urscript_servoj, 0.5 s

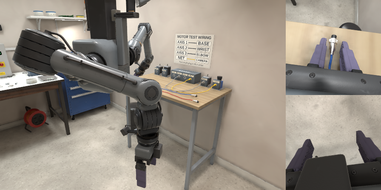R joints -39 117 24 116 -64 11 133, 402 -418 41, 0 0 -100, 0 -100 0, 94. L joints 5 123 -96 103 -38 -6 53, -159 764 26, -62 34 -71, 48 88 0, 30. Torso joints 386. Base. Camera 560 -856 497, -34 87 -36, 93 37 0
servoj([-0.6827, 2.0500, 0.4161, 2.0184, -1.1235, 0.1944, 2.3193]) # right
rq_move(0) # right
servoj([0.0960, 2.1530, -1.6720, 1.7920, -0.6547, -0.1007, 0.9186]) # left
rq_move(173) # left
set_torso([0.386])
set_base([0.000, 0.000, 0.0000])

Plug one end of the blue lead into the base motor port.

servoj([0.0975, 2.1254, -1.6776, 1.7765, -0.6511, -0.1112, 0.9271]) # left
